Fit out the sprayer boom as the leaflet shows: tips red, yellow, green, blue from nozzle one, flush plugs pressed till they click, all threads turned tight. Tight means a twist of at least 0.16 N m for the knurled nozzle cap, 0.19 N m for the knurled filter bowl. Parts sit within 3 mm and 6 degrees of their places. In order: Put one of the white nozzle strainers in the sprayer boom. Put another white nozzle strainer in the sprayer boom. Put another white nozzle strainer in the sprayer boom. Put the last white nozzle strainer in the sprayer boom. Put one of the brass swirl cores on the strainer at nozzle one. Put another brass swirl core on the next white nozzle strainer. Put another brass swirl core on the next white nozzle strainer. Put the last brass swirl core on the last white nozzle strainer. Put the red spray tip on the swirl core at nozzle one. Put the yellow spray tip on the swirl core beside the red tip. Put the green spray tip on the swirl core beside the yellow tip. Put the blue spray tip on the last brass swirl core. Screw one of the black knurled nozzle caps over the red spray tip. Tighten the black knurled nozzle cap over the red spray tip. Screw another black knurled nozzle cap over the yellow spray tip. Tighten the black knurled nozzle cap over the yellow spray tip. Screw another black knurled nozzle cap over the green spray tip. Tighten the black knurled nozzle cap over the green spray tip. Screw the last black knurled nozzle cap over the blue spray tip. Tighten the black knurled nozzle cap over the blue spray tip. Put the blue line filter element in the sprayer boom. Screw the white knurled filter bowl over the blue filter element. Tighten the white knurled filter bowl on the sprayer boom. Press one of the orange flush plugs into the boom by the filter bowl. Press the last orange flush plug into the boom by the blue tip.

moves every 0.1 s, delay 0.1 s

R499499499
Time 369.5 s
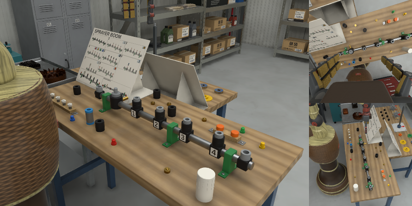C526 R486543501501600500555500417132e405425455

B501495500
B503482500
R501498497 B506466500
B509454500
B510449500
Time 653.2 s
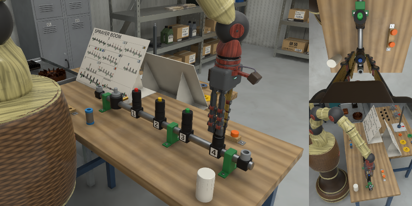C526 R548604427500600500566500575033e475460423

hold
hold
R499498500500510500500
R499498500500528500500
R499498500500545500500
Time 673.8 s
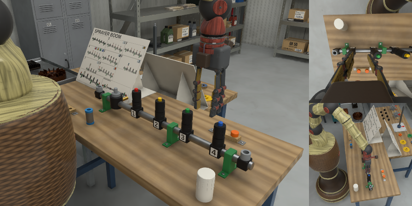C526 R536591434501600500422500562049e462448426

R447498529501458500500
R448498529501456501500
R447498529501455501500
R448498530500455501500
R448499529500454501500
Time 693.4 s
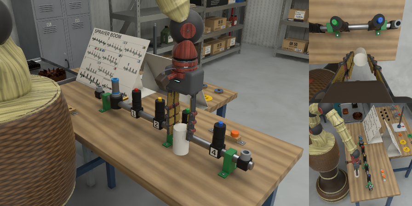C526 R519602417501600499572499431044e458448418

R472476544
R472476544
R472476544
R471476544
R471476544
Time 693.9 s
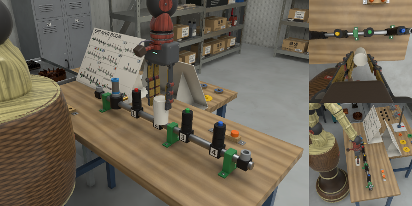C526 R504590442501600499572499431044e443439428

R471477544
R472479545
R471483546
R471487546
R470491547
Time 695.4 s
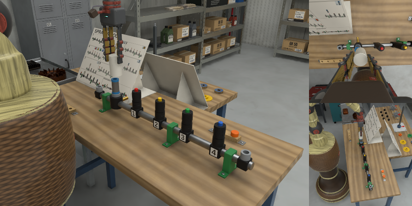C526 R462578509500600499572499431044e419433450

R497507504
R499505501
R500503499
R500500499
hold
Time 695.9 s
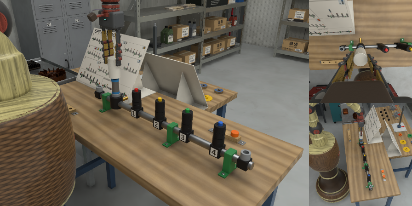C526 R461581511500600500572500431043e420435453

hold
hold
hold
R501498497
hold
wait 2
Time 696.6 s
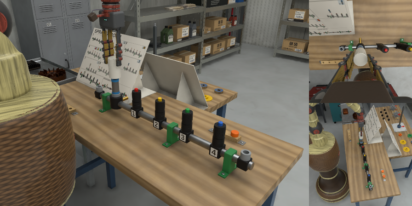C526 R461581511500600500572500431043e421435453

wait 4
R499501498500497500500
R499504499500493500500
R499506499500486500500
R500507499500479500500
R500508498501470500500
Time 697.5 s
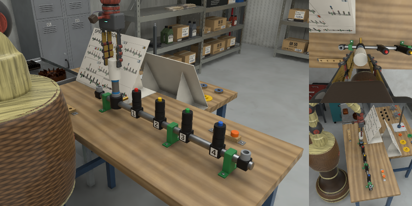C526 R461582511500600500576500435043e421436454

R500511498501464500500
R500513498501462500500
R500515499500462500500
R500516499500465500500
R499516498500470499500
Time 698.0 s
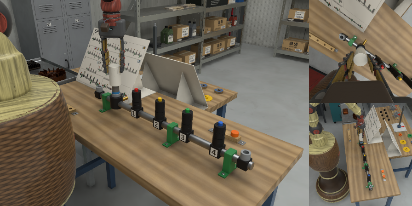C526 R461589511499600500600500494043e424439458

R499513498501479499500
R499510498501488500500
R500507498500499500500
R500505498500508500500
R500502499500521500500
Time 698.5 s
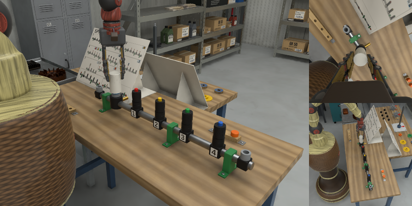C526 R461597511500600500597500525043e427442462

R499501499500533500500
R499500499500544500500
R499500499500550500500
R500499498500551500500
R500500498500548499500
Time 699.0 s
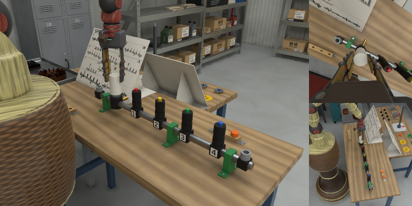C526 R461598511500600500594500465043e427443463

R500501498500539499500
R499501498500529500500
R500500498500516500500
hold
hold
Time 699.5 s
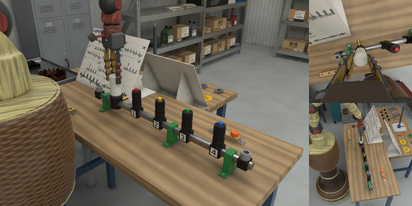C526 R461599511500600500557500418043e427443463

hold
R500499498500508500500
R500499498500517500500
R500498498500532500500
R500499498500544500500
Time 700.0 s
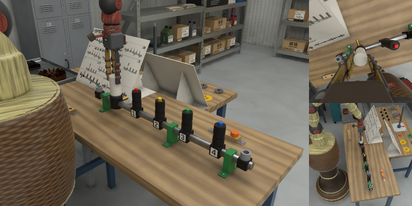C526 R461599511500600500546500411043e428443463

R500499498499553500500
R500499498499557500500
R500499498499559500500
R500499498499559500500
R500499498499559500500
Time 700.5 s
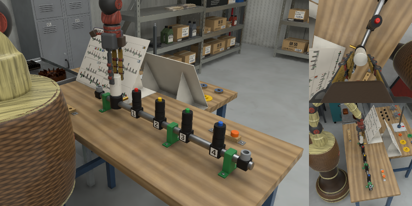C526 R461599511500600501459501409043e428443463

R500499498499559500500
R500499498499559500500
R500499498499558500500
R500499498499556500500
R500499498499550500510
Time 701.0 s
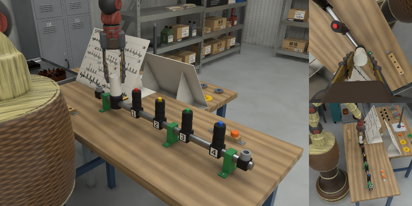C526 R461599511500600501402500480043e428443463

R500499498499532500500
hold
hold
hold
R499498499500500500500
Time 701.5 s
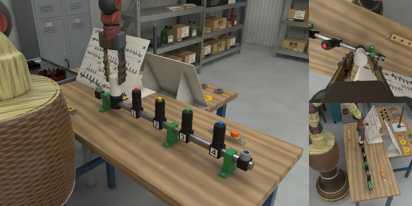C526 R461599511500600501407500537047e428443463

R499498499500498500500
R499498499500484500500
R500498499500468500500
R500498499500454501500
R500498499500446501500
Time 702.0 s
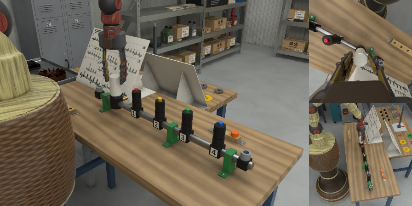C526 R461599511500600500403500523054e428443463

R500499499500442500500
R500499498501441500500
R499498498501441500500
R500498498500441501500
R500498499500441500500
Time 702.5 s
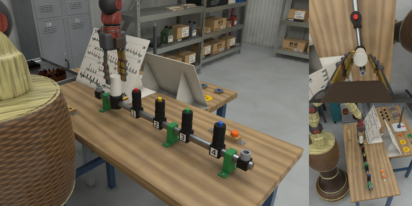C526 R461599511500600500426500433054e428443463

R500499499500441500500
R499499499500441500500
R499498498500441501500
R500498498500442501500
R501498498501442500500
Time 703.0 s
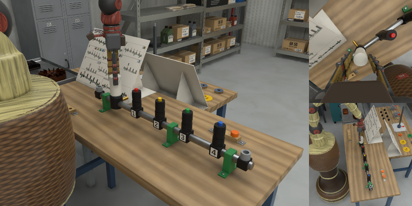C526 R461599511500600500532500405054e428443463

R500499499501441500500
R499498499500441500500
R499498499500441500500
R500498499500441500500
R500499498500441500500
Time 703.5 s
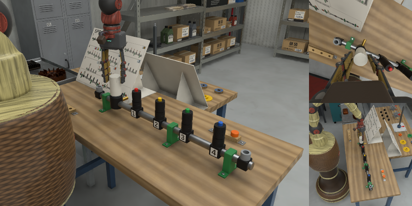C526 R461599511500600500598500479054e428443463

R500499499500441500500
R500499499501442501500
R500498499501442501500
R500498498500441500500
R499498498500441500500
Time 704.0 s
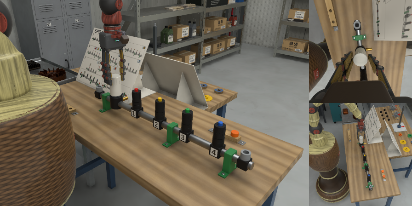C526 R461599511500600500575500566054e428443463

R499499499500441500500
R500499499501442500500
R500498499501448500500
R500498498500458500500
R499498498500475500500
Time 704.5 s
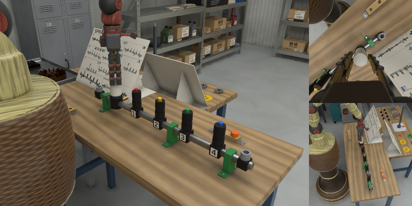C526 R461599511500600500473500596054e428443463

hold
hold
hold
R500498499500500500460
R500498499500500500460
R500499499500500500460
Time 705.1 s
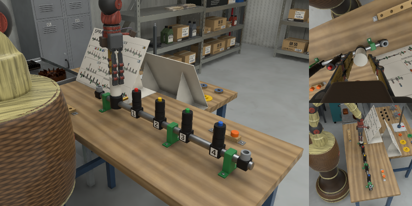C526 R461599511500600500453500588054e428443463

hold
R500499498500500500460
R500498498500500500460
R500498498500500500490
R500498498500500500490
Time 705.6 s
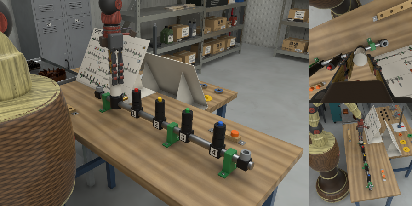C526 R461599511500600500453500588044e428443463

R500498498500509500490
R500498498500524500500
R500498498500540500500
R500498498500551500500
R500498498500557500500
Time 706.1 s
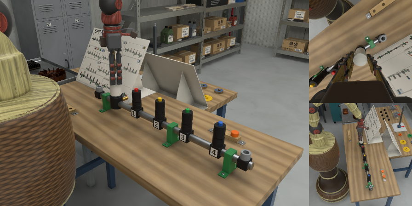C526 R461599511500600500472500596044e428443463

R500498498500559499500
R500498498500560499500
R499498498500560500500
R499499498500559500500
R499499498499559500500
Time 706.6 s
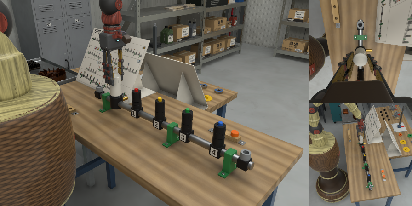C526 R461599511500600500567500575044e428443463

R499499498499559500500
R499499498499559500500
R499499498499559500500
R499499498499559500500
R499499498499559500500
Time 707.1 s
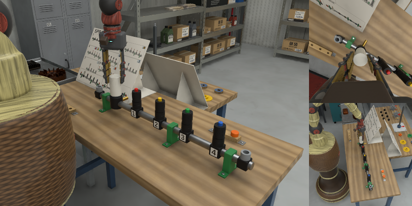C526 R461600511500600501598500480044e428443463

R499499498499559500500
R500499499499559500500
R500499499499558500500
R500499499499558500500
R500499499499559500500
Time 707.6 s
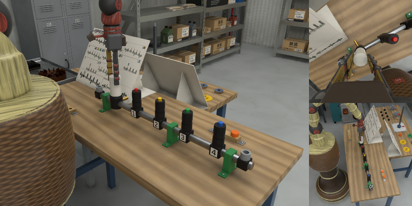C526 R461600511500600501522501403044e428443463

R500499499499559500500
R500499499499559500500
R500499499499559500500
R500499499499559500500
R500499499499559501500
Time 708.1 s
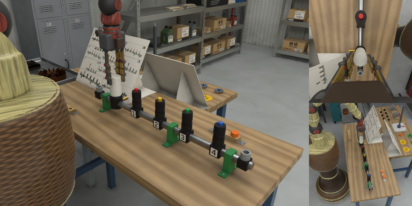C526 R461600511501600501435501424044e428443463

R500499498499559501500
R500499498500555501500
R500499498500548501500
R500499498500535500510
R500499498500517500500
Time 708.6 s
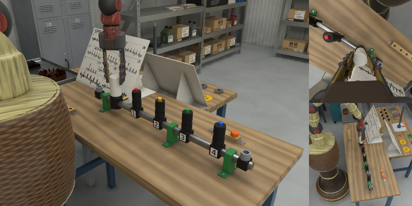C526 R461600511501600500402500522044e428444464

R500499498500505501500
hold
hold
hold
R499498499500491500500
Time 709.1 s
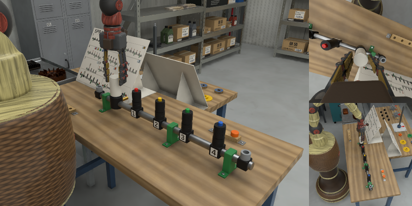C526 R461600511500600500407500537054e428444464

R500498499500476500500
R500498499500460500500
R500498499501449500500
R500498498501443500500
R500499498500442500500
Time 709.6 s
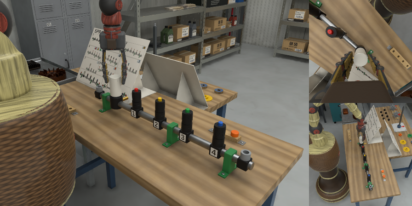C526 R461600511500600500401500488054e428444464

R499499498500441500500
R499498499500441501500
R500498499500441501500
R500498499501442500500
R500499498501441500500
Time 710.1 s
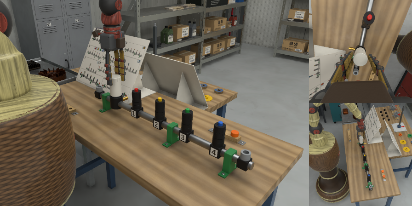C526 R461600511500600500460500408054e428444464

R500498498500441500500
R500498498500441500500
R500498499500442500500
R500499499500442500500
R499499499500441501500
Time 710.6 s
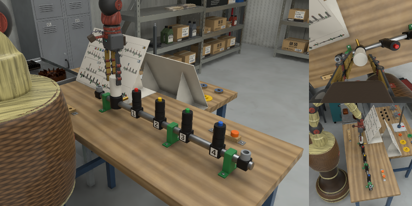C526 R461600511500600500550500414054e428444464

R499499499500441501500
R500498499501441500500
R500498498501441500500
R500498498500441500500
R500499498500441500500
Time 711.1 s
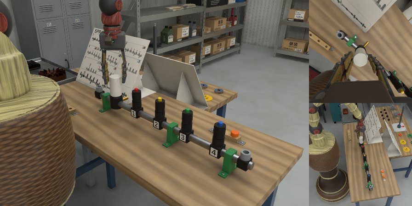C526 R461600511500600500599500510054e428444464

R500499499500441500500
R499498499501442500500
R499498499501442500500
R500498498500441500500
R500499498500441500500
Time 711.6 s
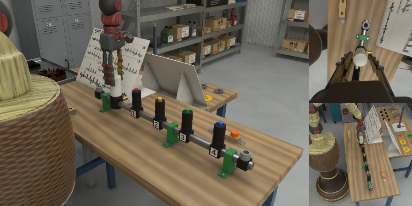C526 R461600511500600500542500591054e428443464

R500498499500445501500
R499498499500452501500
R500498499501466500500
R500499499501483500500
hold
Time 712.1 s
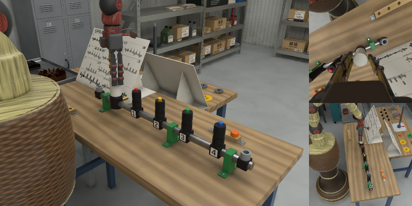C526 R461600511500600500456500590054e428444464

hold
hold
R499498498500500500460
R499498498500500500460
R499498498500500500460
hold
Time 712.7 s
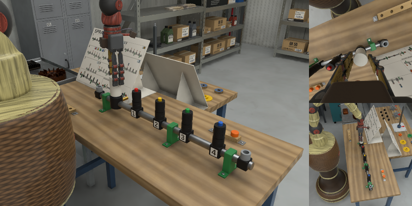C526 R461600511500600500452500588053e428444464

R500499499500500500460
R500499498500500500490
R500499498500500499490
R500499498500500499490
R501499498500509500500
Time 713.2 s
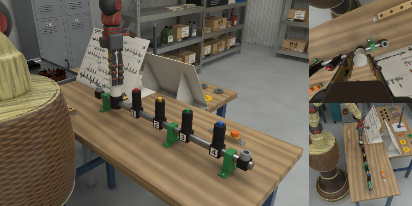C526 R461600511500600500452500588044e428444464

R501499499500524500500
R500499498500540500500
R500499498500551499500
R500499498499557499500
R500499498499559500500
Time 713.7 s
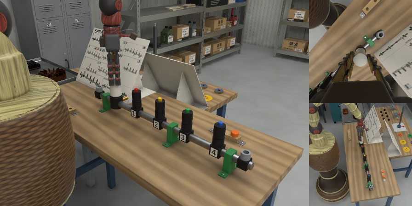C526 R461600511500600501499499600044e428444464

R500499498499560500500
R500499498499560500500
R500499498499559500500
R500499497499559500500
R500499497499559500500
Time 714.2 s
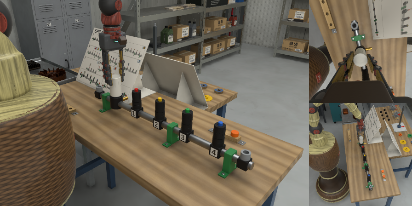C526 R461600511500600501580499559044e428444464

R500499497499560500500
R500499497499560500500
R499499497500560500500
R499499498500559500500
R499499498500559500500
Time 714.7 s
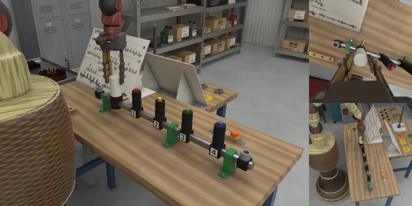C526 R461600511500600501587500451044e428444464

R499499498499559500500
R499499498499559500500
R499499498500559500500
R499499498500559500500
R499499498499559500500
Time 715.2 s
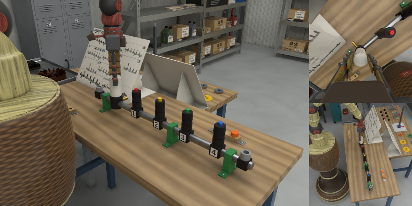C526 R461600511500600500502500400044e428444464

R499499499499559500500
R499499499499559500500
R499499499499559500500
R499499499499559500500
R500499499500559500500
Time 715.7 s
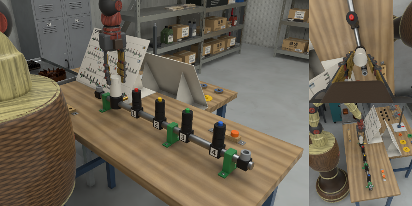C526 R461600511500600500414501448044e428444464

R500499499500555500500
R500499499500548500500
R500499499500534500510
R500499499500517500500
hold
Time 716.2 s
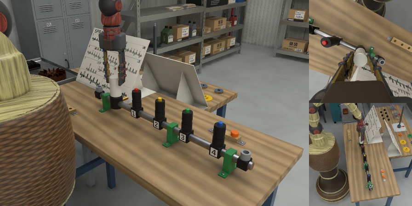C526 R461600511500600500405500533044e428444464

hold
hold
hold
R499498498500492500500
R500498498500476500500
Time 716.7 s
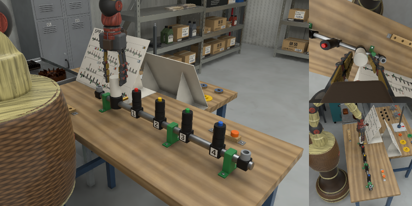C526 R461601511500600500407500537054e428444464

R500498499500460500500
R500499499501449500500
R499499499501444501500
R500498498500442501500
R500498499500441500500
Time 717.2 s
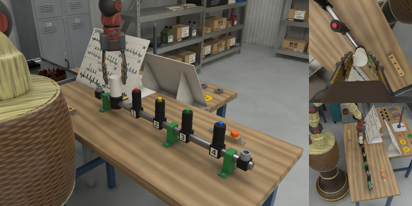C526 R461601511500600500405500468054e428444464

R500498499500441500500
R499499498500441500500
R500498498500441500500
R500499498501441501500
R500498499501441501500
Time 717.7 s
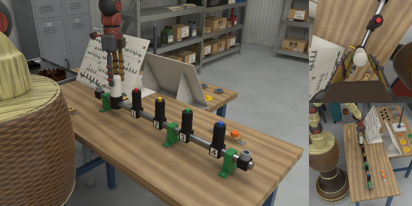C526 R461601511500600500470500405054e428444464

R500499499500441500500
R500498499500441500500
R499498499500442500500
R500498499500442500500
R500499498500441500500
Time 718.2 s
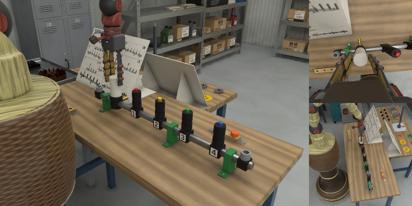C526 R461600511500600500574500433054e428444464

R500499498501441500500
R500498499501441501500
R499498499500441500500
R500498499500441500500
R499499498500442500500
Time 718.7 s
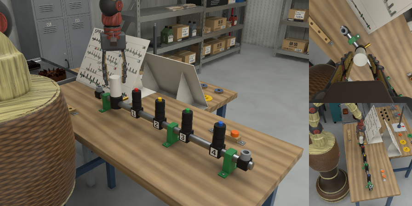C526 R461600511500600500598500521054e428444464

R500498498500442500500
R499499498501441500500
R500498499501441501500
R500498499500441501500
R500498499500445500500
